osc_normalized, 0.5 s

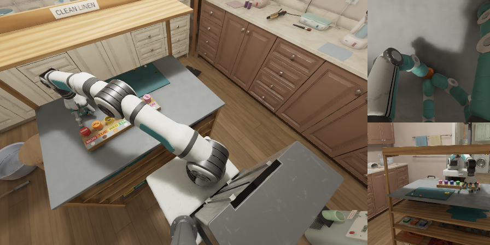R 708 337 17, -1 0 -100, 72 69 0, 11, tips 0 -16 133, 98 -32 140, 8 10 133, -8 10 133, -99 -32 140. Base. Camera -1 149 676, 43 -30 -85, -58 -82 0

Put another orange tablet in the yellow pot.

[-0.132, -0.047, 0.180, 0.030, -0.003, -0.215, 1.00, 0.000, 0.000, 0.000, 0.000, 0.000, 0.000, 0.000, 0.000, 0.000, 0.000, 0.000, 0.000, 0.005, 0.001, -0.002, 0.000, 0.000, 0.000]
